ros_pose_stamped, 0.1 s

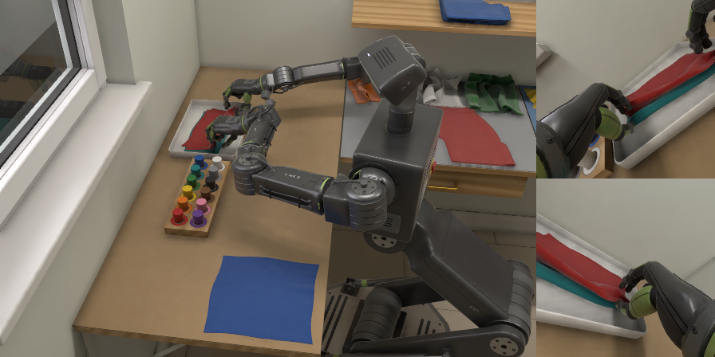R 640 -337 45, 41 6 -91, 91 5 41, 23, tips 16 28 124, 24 65 125, 6 66 126, -10 40 66, -21 39 59. L 597 -139 43, 40 -1 -92, -92 -4 -40, 22, tips 15 -28 124, 24 -65 125, 6 -66 125, -10 -40 66, -21 -39 59. Base. Camera -157 1264 1141, 30 -72 -62, -93 -38 -1
right_pose: {position: {x: 0.6402, y: -0.3373, z: 0.0451}, orientation: {x: 0.668, y: 0.713, z: 0.166, w: 0.133}}
right_gripper: {position: 0.0228}
right_thumb: {thumb_x: 0.0156, thumb_y: 0.0277, thumb_z: 0.1242}
right_index: {index_x: 0.0240, index_y: 0.0652, index_z: 0.1255}
right_middle: {middle_x: 0.0061, middle_y: 0.0657, middle_z: 0.1255}
right_ring: {ring_x: -0.0096, ring_y: 0.0401, ring_z: 0.0658}
right_little: {little_x: -0.0210, little_y: 0.0390, little_z: 0.0595}
left_pose: {position: {x: 0.5966, y: -0.1386, z: 0.0426}, orientation: {x: -0.707, y: 0.678, z: -0.151, w: 0.135}}
left_gripper: {position: 0.0225}
left_thumb: {thumb_x: 0.0148, thumb_y: -0.0280, thumb_z: 0.1242}
left_index: {index_x: 0.0240, index_y: -0.0654, index_z: 0.1249}
left_middle: {middle_x: 0.0061, middle_y: -0.0656, middle_z: 0.1255}
left_ring: {ring_x: -0.0101, ring_y: -0.0405, ring_z: 0.0658}
left_little: {little_x: -0.0213, little_y: -0.0394, little_z: 0.0591}
base: {forward: 0.0000, left: 0.0000, turn_left: 0.000}

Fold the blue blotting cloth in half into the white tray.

right_pose: {position: {x: 0.6398, y: -0.3375, z: 0.0475}, orientation: {x: 0.669, y: 0.714, z: 0.162, w: 0.129}}
right_gripper: {position: 0.0408}
right_thumb: {thumb_x: 0.0146, thumb_y: 0.0177, thumb_z: 0.1243}
right_index: {index_x: 0.0240, index_y: 0.0762, index_z: 0.1255}
right_middle: {middle_x: 0.0061, middle_y: 0.0767, middle_z: 0.1255}
right_ring: {ring_x: -0.0097, ring_y: 0.0405, ring_z: 0.0657}
right_little: {little_x: -0.0215, little_y: 0.0391, little_z: 0.0590}
left_pose: {position: {x: 0.5964, y: -0.1387, z: 0.0443}, orientation: {x: -0.707, y: 0.678, z: -0.151, w: 0.135}}
left_gripper: {position: 0.0414}
left_thumb: {thumb_x: 0.0148, thumb_y: -0.0170, thumb_z: 0.1242}
left_index: {index_x: 0.0240, index_y: -0.0764, index_z: 0.1249}
left_middle: {middle_x: 0.0061, middle_y: -0.0766, middle_z: 0.1255}
left_ring: {ring_x: -0.0101, ring_y: -0.0404, ring_z: 0.0659}
left_little: {little_x: -0.0208, little_y: -0.0395, little_z: 0.0591}
base: {forward: -0.0001, left: 0.0000, turn_left: 0.000}
